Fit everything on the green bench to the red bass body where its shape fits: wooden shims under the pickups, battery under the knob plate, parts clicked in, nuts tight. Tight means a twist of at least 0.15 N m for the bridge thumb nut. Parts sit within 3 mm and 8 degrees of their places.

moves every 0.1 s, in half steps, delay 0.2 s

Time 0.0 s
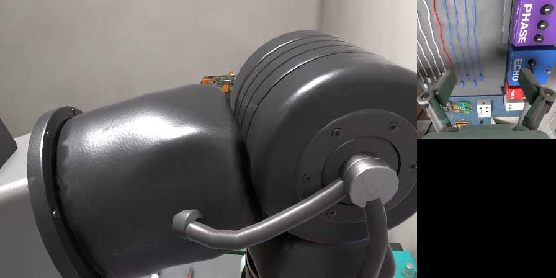C526 R512573284500600500599500486096e488522282

hold
B503500500
B510500500
B520500500
B530500500
B539500500
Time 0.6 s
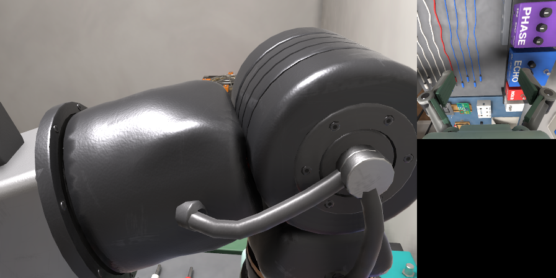C526 R513573287500600500599500486096e489522286

B548500499
B555500499
B560500500
B564500500
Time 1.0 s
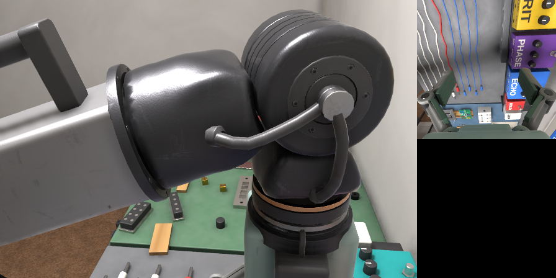C526 R516573307500600500599500485096e491522305

B568500500
B569500499
B569500499
B567500499
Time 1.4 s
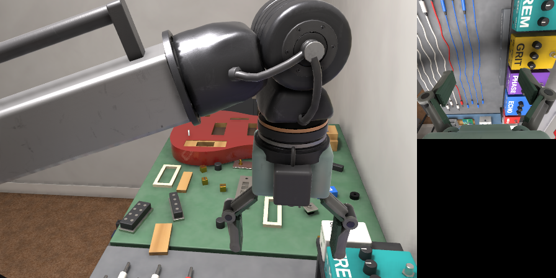C526 R520573335500600500599500485096e496522333

B564500500
B559500500
B553500500
B546500500
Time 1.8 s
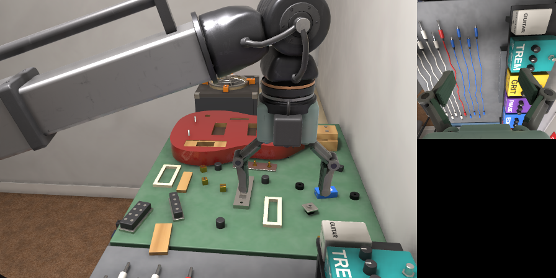C526 R524573362500600500599500485096e500522360

B538500500
B530501499
B520501499
B509499500
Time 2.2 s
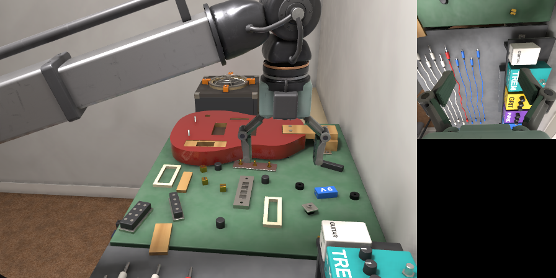C526 R526573379500600500599500485096e502522377

hold
hold
hold
hold
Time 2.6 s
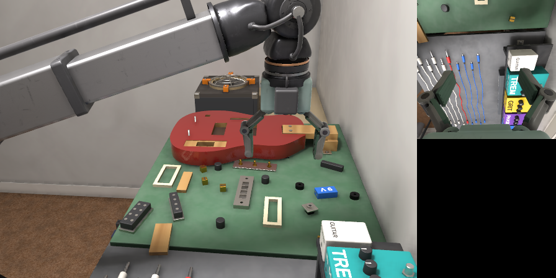C526 R527573381500600500599500485096e503522379

hold
hold
R495492502
R485484504
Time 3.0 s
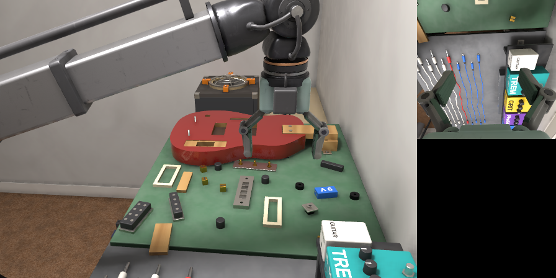C526 R527573381500600500599500485096e503522379

R461476513
R435474521
R409478530
R391484535
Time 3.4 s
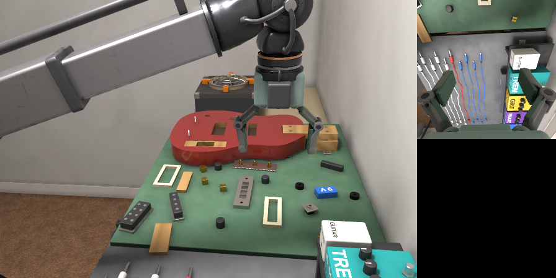C526 R522570383500600500599500485096e498520381

R383492538
R386498537
R402506531
R419510526
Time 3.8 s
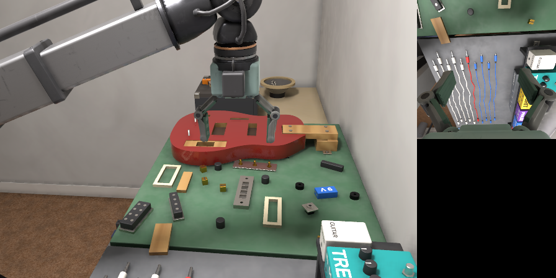C526 R504568388500600500599500485096e481519385

R443514518
R462514511
R479514508
R489512504
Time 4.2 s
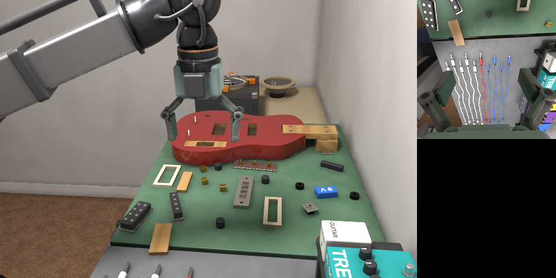C526 R493570392500600500599500485096e470521388

R496508503
hold
hold
hold
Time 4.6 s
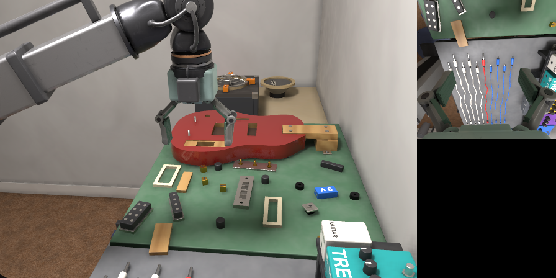C526 R492571392500600500599500485096e469522389

R492494503
R481492507500500500460
R456502513500498500460
R435522521500496500460
R420552524500494500460
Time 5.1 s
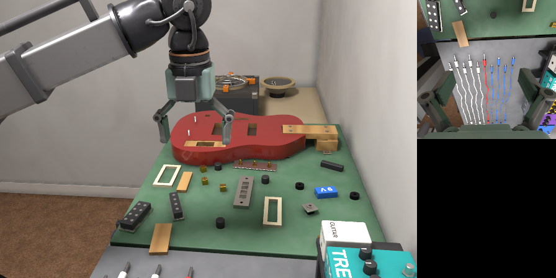C526 R490570393500600500599500485094e466522389

R417578525500492500472
R425600524500490500500
R438614520500490500500
R451624515500490500500
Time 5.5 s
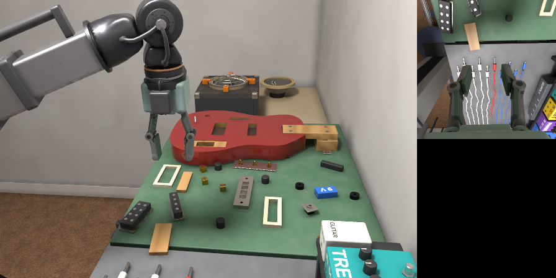C526 R477581397500600500599500489048e454531392

R462628511500490500500
R472626509500490500500
R481620507500492500500
R489604504500494500500
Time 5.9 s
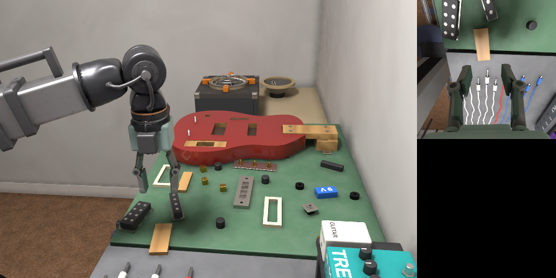C526 R470604400500600500600500495048e446548394

R495586502
R497562501
R498542499500498500500
R500526500
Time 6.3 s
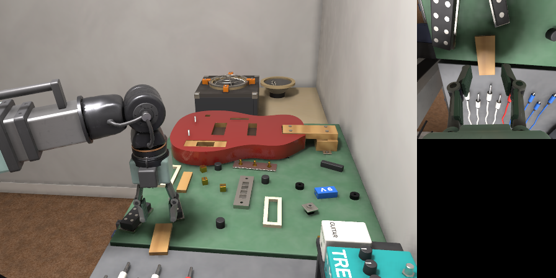C526 R469616400500600500600500497048e445560394

R500516500
R500510500
hold
hold
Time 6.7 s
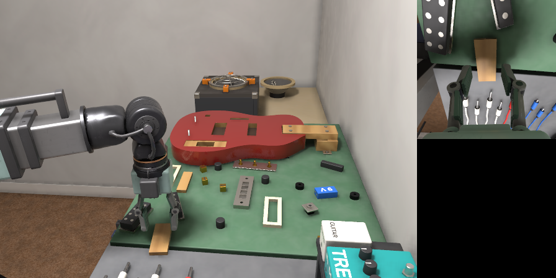C526 R469620400500600500600500498048e445563394

hold
R500512500
R501522498
R501532498
R501532498
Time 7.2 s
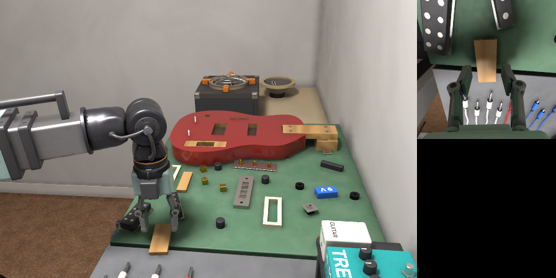C526 R469621400500600500600500498048e445565394

R500526500
R500518500
hold
hold
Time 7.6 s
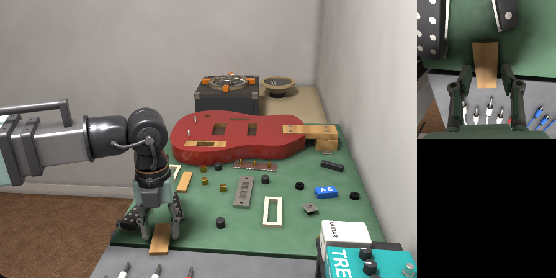C526 R469626400500600500600500498048e445568394

R500502500
R500502500501500498460
R500500500501500498460
R500500500500500500460
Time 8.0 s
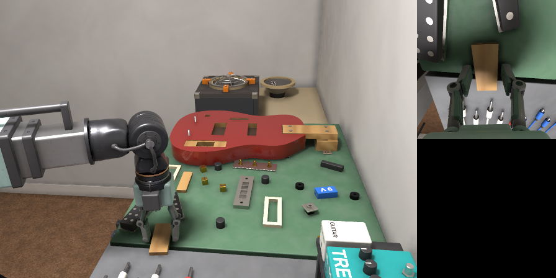C526 R469626400500600500600500498048e445569394

R500500500500500500460
R500500500500500500490
R500500500500500500490
R500492500500500500490
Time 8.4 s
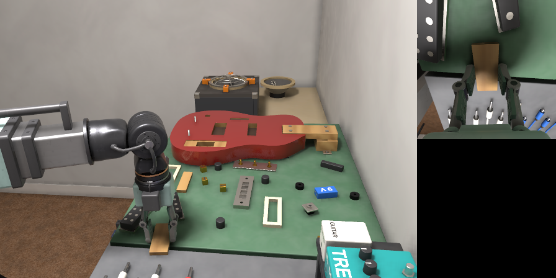C526 R469626400500600500600500498036e445569394

R500480500
R502456510
R506430525
R516412551500502500500
R524410582
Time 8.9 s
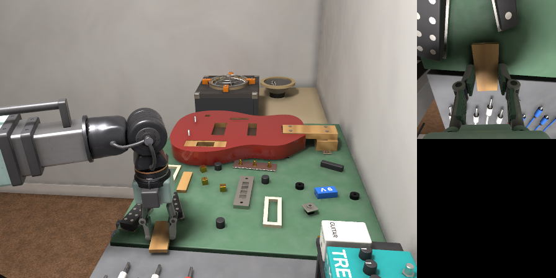C526 R469622400500600500600500498036e445564395

R533420608502504501500
R538434626502504501500
R540446636502506501500
R540456640
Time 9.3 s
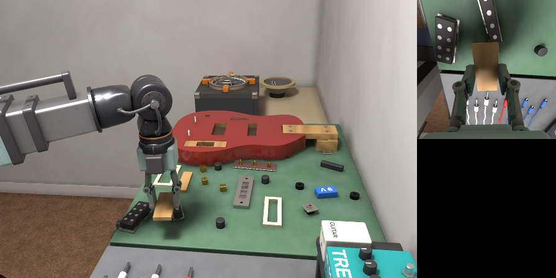C526 R473609413501600500600499497036e450553407

R541466643500504500500
R543474644500504500500
R542478646500506500500
R542482646502506501500
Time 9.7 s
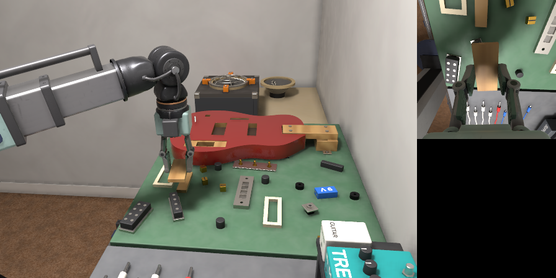C526 R480602435500600500600500494036e458548427

R542488646
R544492646502504501500
R544498646500504500500
R544500646500506500500
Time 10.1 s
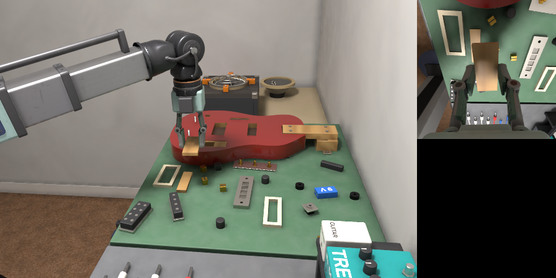C526 R486599458500600500600500491036e467545448

R544506646
R544510646503506499500
R542518646
R541524643503504499500
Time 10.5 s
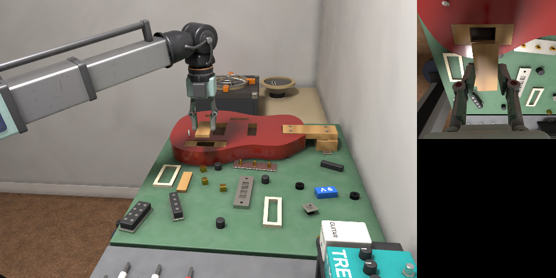C526 R494599482500600499599500489036e475545470

R537534628500504500500
R531542605
R521548574
R512544541
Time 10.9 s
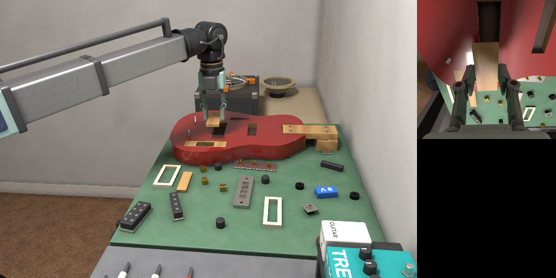C526 R500603504500600500599500486036e482549490

R505536518
R501524507
R499516502
hold
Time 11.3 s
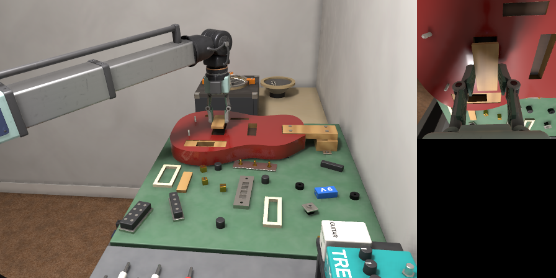C526 R502610511500600500599500486036e483555494

hold
hold
hold
R502506501
R502512501
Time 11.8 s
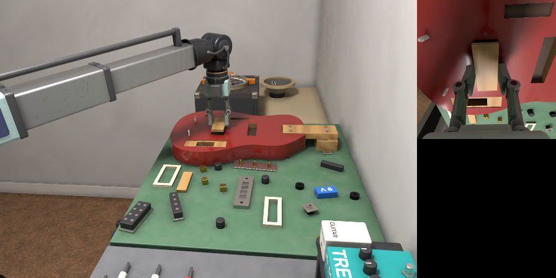C526 R502612511500600500599500486036e483556494

R502518501
R500520500
R500518500
R500514500
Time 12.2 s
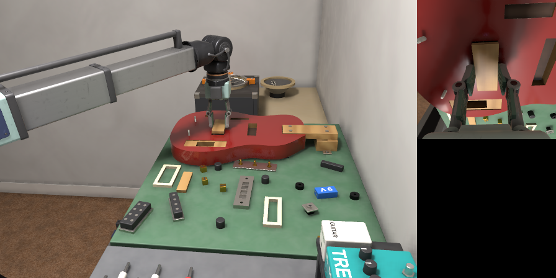C526 R502614511500600500599500486036e484558495

hold
hold
R500502500
R500500500500500500510
R500500500500500500509
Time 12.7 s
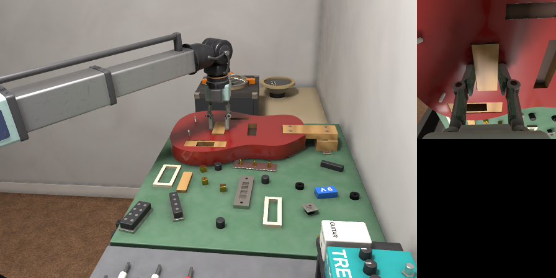C526 R502615511500600500599500486036e484559495

hold
hold
R500498500
R500488500
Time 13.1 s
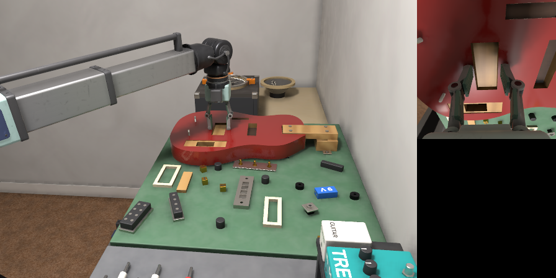C526 R502615511500600500599500486045e484559494

R497478496500504500500
R493470486500516500500
R489470473500528500500
R486476465500540500500
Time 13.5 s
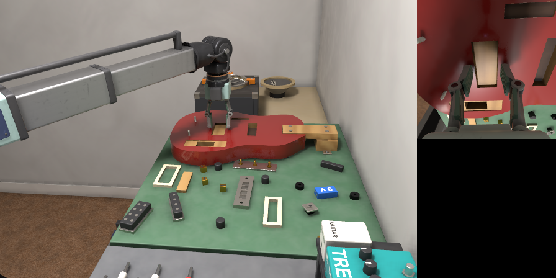C526 R502613510500600500599500483045e483557494

R485484462500546500540
R484490464500550500540
R484492464500552500540
R485494462500552500540
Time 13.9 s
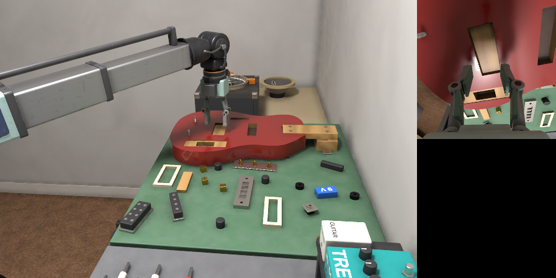C526 R500609505500600500592500461054e481554489

R485496462500552500519
R485498462500552500500
R484498464500550500500
R484498464500550500500
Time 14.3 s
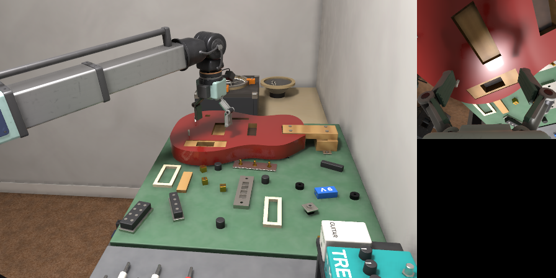C526 R497608499500600500577500436096e478553483

R484498464500550500500
R484500464500552500500
R485500462500552500500
R485500462500552500500
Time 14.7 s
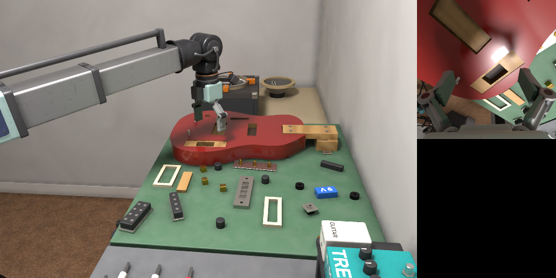C526 R494608493500600500556500417096e475553477

R485500462500552500500
R485502462500550500500
R484502464500550500500
R484504464500550500500
